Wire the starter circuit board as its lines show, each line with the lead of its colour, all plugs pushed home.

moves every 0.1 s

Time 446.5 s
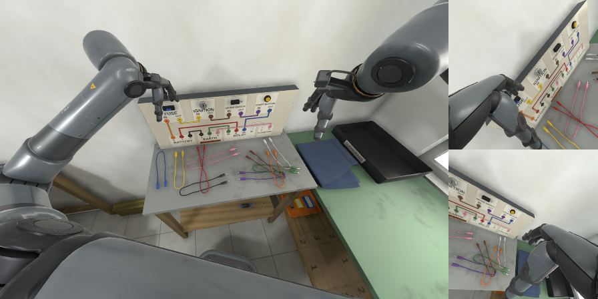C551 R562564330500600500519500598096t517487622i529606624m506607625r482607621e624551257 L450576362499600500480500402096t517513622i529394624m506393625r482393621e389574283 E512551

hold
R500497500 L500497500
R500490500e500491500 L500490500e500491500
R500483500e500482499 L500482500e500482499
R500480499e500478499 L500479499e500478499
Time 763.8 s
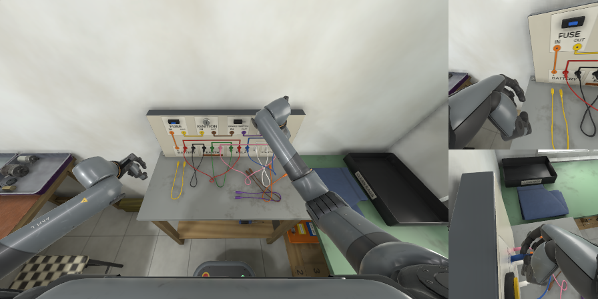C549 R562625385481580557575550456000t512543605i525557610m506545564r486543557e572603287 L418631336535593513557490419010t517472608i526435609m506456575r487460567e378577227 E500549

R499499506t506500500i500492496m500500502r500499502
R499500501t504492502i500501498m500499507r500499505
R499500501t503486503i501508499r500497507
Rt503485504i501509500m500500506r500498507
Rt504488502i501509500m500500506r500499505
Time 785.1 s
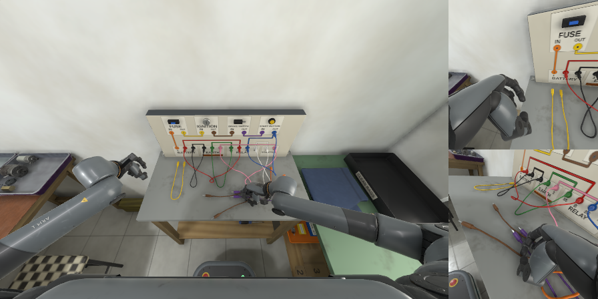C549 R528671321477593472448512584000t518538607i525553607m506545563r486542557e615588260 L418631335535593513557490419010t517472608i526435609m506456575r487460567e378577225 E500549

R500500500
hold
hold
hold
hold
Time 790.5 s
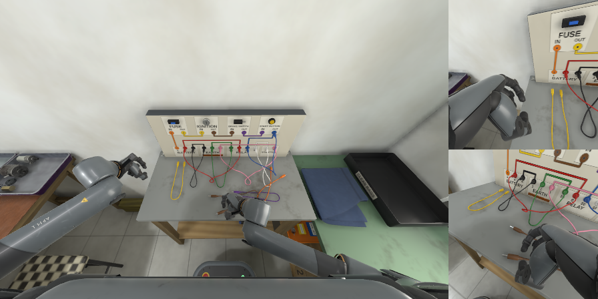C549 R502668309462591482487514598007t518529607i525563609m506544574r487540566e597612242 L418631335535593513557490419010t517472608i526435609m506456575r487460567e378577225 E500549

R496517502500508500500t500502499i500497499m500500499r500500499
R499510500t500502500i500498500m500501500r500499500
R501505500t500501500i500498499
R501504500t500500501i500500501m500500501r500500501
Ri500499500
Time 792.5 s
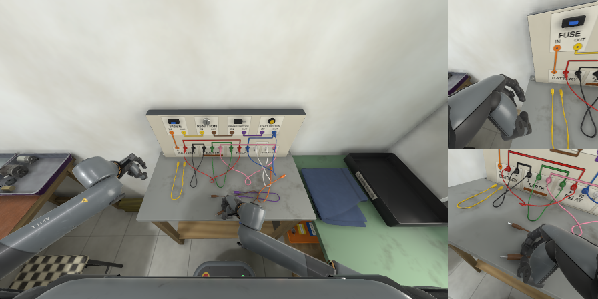C549 R501674310461591485495514599000t518537606i525554607m506544564r486542557e593614239 L418631335535593513557490419010t517472608i526435609m506456575r487460567e378577226 E500549

hold
hold
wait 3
R501502500
R501498500
R501493500
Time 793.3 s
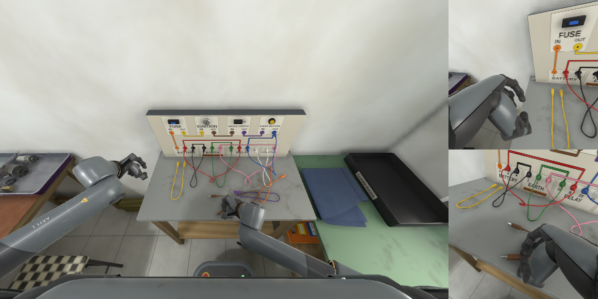C549 R501673310461591485495514599000t518537606i525553607m506545564r486543557e593614239 L418631335535593513557490419010t517472608i526435609m506456575r487460567e379577225 E500549

R500485500499500500500m500500499
R499479502498503500500t501503499i500497499e503498507
R498474508493508499500t500503500i500498500m500500501r500499500e495501513
R496471514488514498500r500499501e484507519
R495473518483519497500i500497499
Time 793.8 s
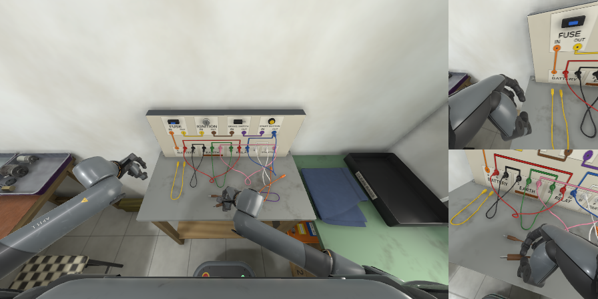C549 R500660314460589479511527596000t517537607i525554609m506545565r487542557e591615244 L418631335535593513557490419010t517472608i526435609m506456575r487460567e378577225 E500549

R494478520480522498500t501504498i500496498
R493481521479523499500t501505498i499495498
R494484521479523501500t501504498i500496498m500499501r500500501
R494485521480523503500t501505498
R494486521481523504500t502506497i500495497m500500501e470499522
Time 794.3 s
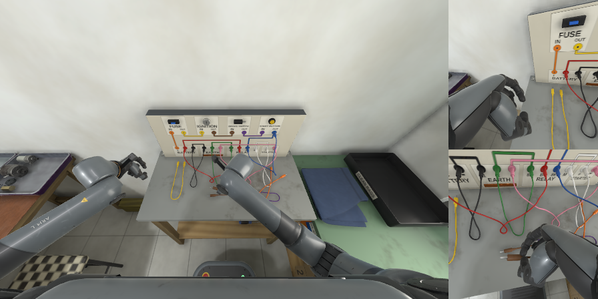C549 R496650325445576466546561564000t517538607i524553609m506544566r487542558e571619257 L418631335535593513557490419010t517472608i526435609m506456575r487460567e379577225 E500549

R494486521481524505500m500500501e483493527
R494486521481524507500t502507497i500494497e495489530
R495486521482523509500i500493496e502488528
R495486521483523510500t502508496m500500499e504489523
R495485521484524512500e504491517
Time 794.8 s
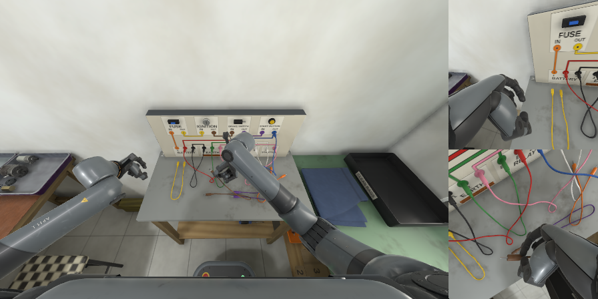C549 R491641337420554473552584515000t516538607i524553609m506544566r487542558e567614271 L418631335535593513557490419010t517472608i526435609m506456575r487460567e378577225 E500549

R495486520485524513500t502509496i499492495m500501498r500500499e500495509
R494486520485524514500e500497505
R493486520486524515500e499499502
R495486521488524516500t502506497i499494496e498502497
R494486521490524517500t502503498i500496498m500499501r500500501e501503494
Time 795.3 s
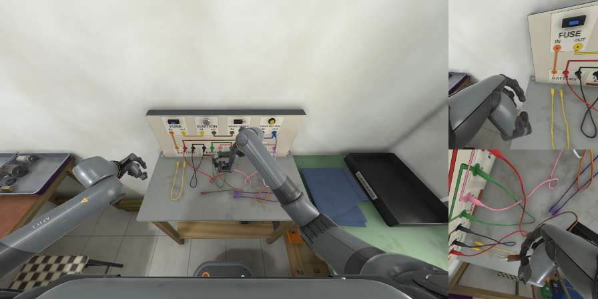C549 R487632349403524504522593472000t516538607i524553609m506545564r487542558e567613274 L418631335535593513557490419010t517472608i526435609m506456575r487460567e379577225 E500549

R494486520491523518500m500499503r500499502e501504491
R494487520492524519500e502505490
R493487522494524519500m500500503r500499503e499507488
R492487524495523519500e500505491
R492490525497520517500t502506498i500495498r500500501e503500497
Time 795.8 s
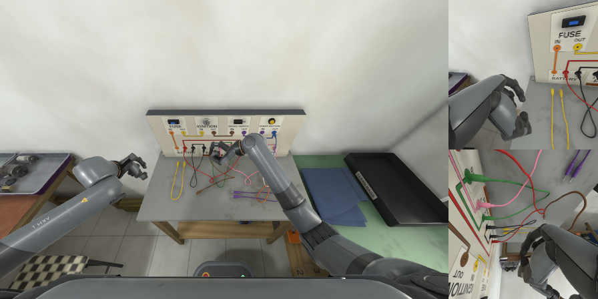C549 R483624364411493545473588460000t516538607i524553609m506544568r487541561e567615269 L418631335535593513557490419010t517472608i526435609m506456575r487460567e379577225 E500549

R493494526499516513500e498499502
R494499522500509508500t502507497i500494496m500500499r500501498e492498506
R495502517500503503500e492497509
R497501509t502508496i499493495m500500497r500501498
Rt502505498i500496498m500500497r500501498
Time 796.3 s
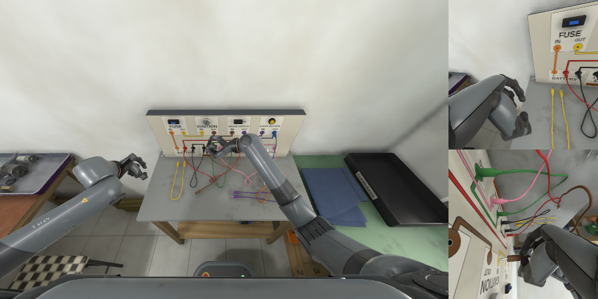C549 R481623373418485555460584463000t516538607i524552609m506544566r487542559e565614272 L418631335535593513557490419010t517472608i526435609m506456575r487460567e379577225 E500549

Rt502504498r500500499
R500500499
hold
R499500501499500500500m500500501
R499499506496499503500e504493511
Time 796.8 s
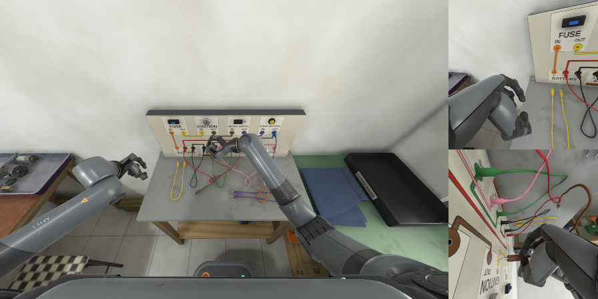C549 R481623373418485555460583462000t516538608i524553609m506544565r487542558e565614272 L418631335535593513557490419010t517472608i526435609m506456575r487460567e379577225 E500549

R500499510494497505500e507488518
R501499509494497504500e504490516
R501499506496498502500
R501499504498499501500
R501500504
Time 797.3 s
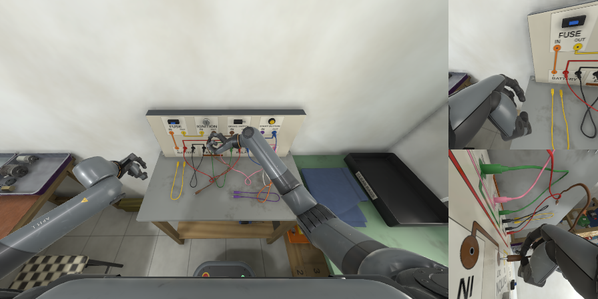C549 R481622377417485553457578454000t516538608i524552609m506544566r487542558e566610279 L418631335535593513557490419010t517472608i526435609m506456575r487460567e379577225 E500549

R502501502
R504501502
R506501501500501500500
R506501501500502500500
R507501501499503500500
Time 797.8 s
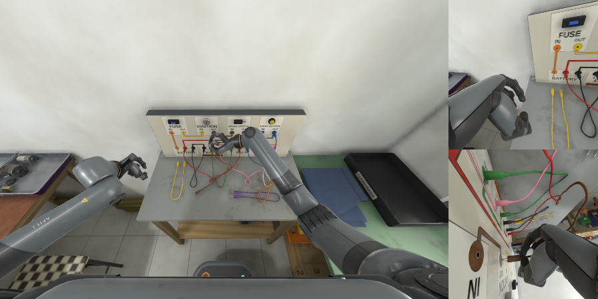C549 R483623378418485555456578455000t516538608i524553609m506544566r487542558e567610279 L418631335535593513557490419010t517472608i526435609m506456575r487460567e379577225 E500549

R508501502499503500500r500500501
R508501503500503500500m500500501
R507501504t503505498
R505501504t503506497i500495497
R503500504500501500500i500494497
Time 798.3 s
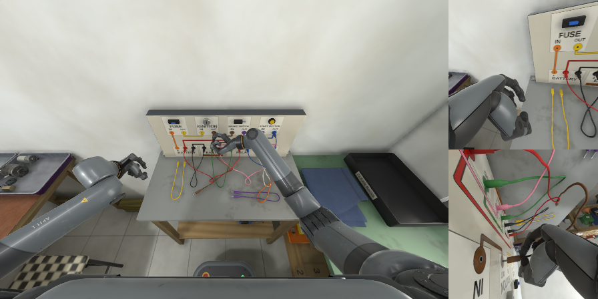C549 R486623378419486557455577455000t515538608i524553609m506544567r487542559e568611278 L418631335535593513557490419010t517472608i526435609m506456575r487460567e379577226 E500549

Rt503507497
Ri499493496
Rt503508496i499492496m500500499
R502500504
R502500507t503509495i499491495m500500498r500500499
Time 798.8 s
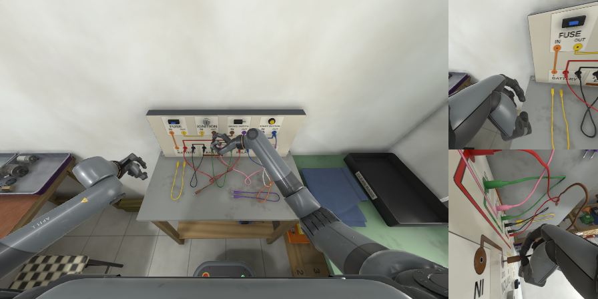C549 R486624378419486557455577455000t515538608i524553609m506544566r487542559e568611278 L418631335535593513557490419010t517472608i526435609m506456575r487460567e379577226 E500549

R502499511
R502498515t504509495r500501498
R502498517
R502498517
R502499516
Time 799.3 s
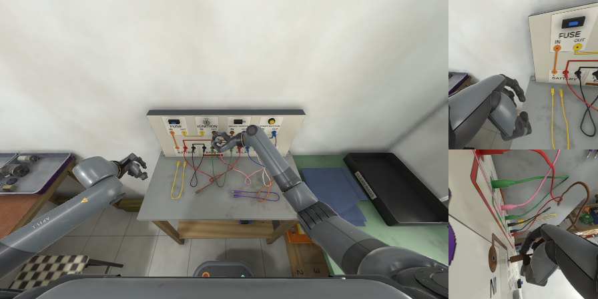C549 R486624383419486557455577454000t513542605i525555610m506544565r486543557e567609282 L418631336535593514557490419010t517472608i526435609m506456575r487460567e379577227 E500549

R502499516
Ri499488494m500501499r500500499
hold
R503499515
hold
hold
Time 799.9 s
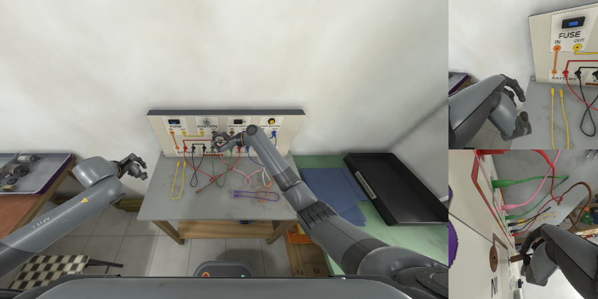C549 R486624383419486557455577454000t513542605i525556610m506545564r486543556e566609283 L418631336535593514557490419010t517472608i526435609m506456575r487460567e379577227 E500549

R503498508
R503498503
hold
R501499505
R502498507
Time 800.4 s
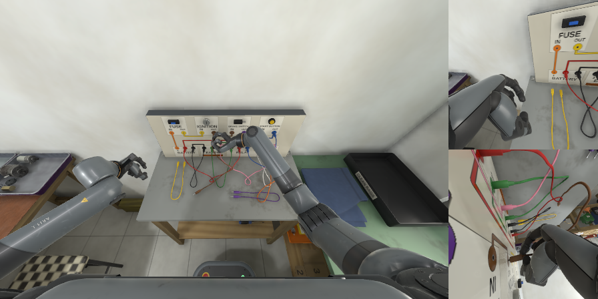C549 R486623381419486557455577455000t513541606i525555610m506545564r486543556e567610280 L418631336535593513557490419010t517472608i526435609m506456575r487460567e379577226 E500549

R502498508
R503498509
R504499510
R503499511
R502499512
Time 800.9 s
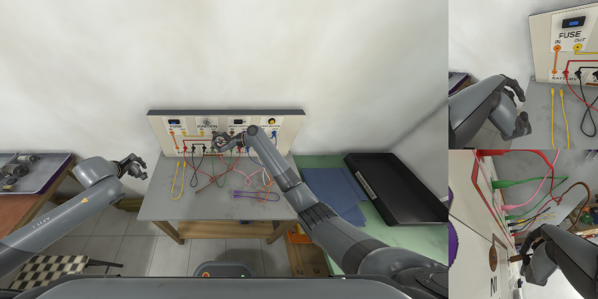C549 R486624382419486557455577455000t513542605i525555610m506545564r486543556e567609282 L418631336535593513557490419010t517472608i526435609m506456575r487460567e379577227 E500549

R501499513
R501499514
R503498515
R504498516
R503498517
